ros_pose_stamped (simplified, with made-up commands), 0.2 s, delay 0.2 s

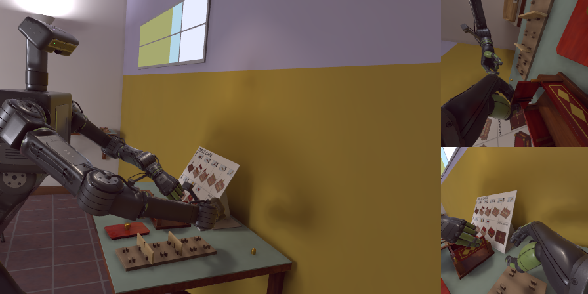R 584 -96 124, -24 77 -60, 79 51 34, 30, tips 15 25 124, 24 70 126, 6 70 126, -10 40 66, -22 39 60. L 518 74 92, 65 7 -75, -20 98 -9, 2, tips 14 -38 124, 22 -55 126, 5 -55 125, -10 -41 66, -22 -39 60. Base. Camera 389 -1193 535, 21 97 -15, 98 -20 10
right_pose: {position: {x: 0.5841, y: -0.0962, z: 0.1239}, orientation: {x: -0.364, y: -0.815, z: -0.339, w: 0.296}}
right_gripper: {position: 0.0300}
right_thumb: {thumb_x: 0.0153, thumb_y: 0.0246, thumb_z: 0.1245}
right_index: {index_x: 0.0236, index_y: 0.0697, index_z: 0.1259}
right_middle: {middle_x: 0.0063, middle_y: 0.0695, middle_z: 0.1256}
right_ring: {ring_x: -0.0098, ring_y: 0.0403, ring_z: 0.0663}
right_little: {little_x: -0.0216, little_y: 0.0392, little_z: 0.0597}
left_pose: {position: {x: 0.5182, y: 0.0744, z: 0.0924}, orientation: {x: -0.110, y: 0.930, z: -0.005, w: 0.350}}
left_gripper: {position: 0.0016}
left_thumb: {thumb_x: 0.0138, thumb_y: -0.0384, thumb_z: 0.1239}
left_index: {index_x: 0.0218, index_y: -0.0546, index_z: 0.1259}
left_middle: {middle_x: 0.0047, middle_y: -0.0554, middle_z: 0.1250}
left_ring: {ring_x: -0.0096, ring_y: -0.0406, ring_z: 0.0656}
left_little: {little_x: -0.0216, little_y: -0.0388, little_z: 0.0596}
base: {forward: 0.0000, left: 0.0000, turn_left: 0.000}

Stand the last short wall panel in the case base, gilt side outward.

right_pose: {position: {x: 0.5840, y: -0.0964, z: 0.1239}, orientation: {x: -0.364, y: -0.815, z: -0.339, w: 0.296}}
right_gripper: {position: 0.0302}
right_thumb: {thumb_x: 0.0154, thumb_y: 0.0244, thumb_z: 0.1245}
right_index: {index_x: 0.0240, index_y: 0.0695, index_z: 0.1257}
right_middle: {middle_x: 0.0062, middle_y: 0.0699, middle_z: 0.1254}
right_ring: {ring_x: -0.0099, ring_y: 0.0401, ring_z: 0.0657}
right_little: {little_x: -0.0214, little_y: 0.0393, little_z: 0.0597}
left_pose: {position: {x: 0.5179, y: 0.0749, z: 0.0698}, orientation: {x: -0.110, y: 0.931, z: -0.006, w: 0.348}}
left_gripper: {position: 0.0005}
left_thumb: {thumb_x: 0.0136, thumb_y: -0.0490, thumb_z: 0.1201}
left_index: {index_x: 0.0208, index_y: -0.0491, index_z: 0.1237}
left_middle: {middle_x: 0.0048, middle_y: -0.0506, middle_z: 0.1228}
left_ring: {ring_x: -0.0097, ring_y: -0.0406, ring_z: 0.0657}
left_little: {little_x: -0.0215, little_y: -0.0387, little_z: 0.0596}
base: {forward: 0.0000, left: 0.0001, turn_left: 0.000}
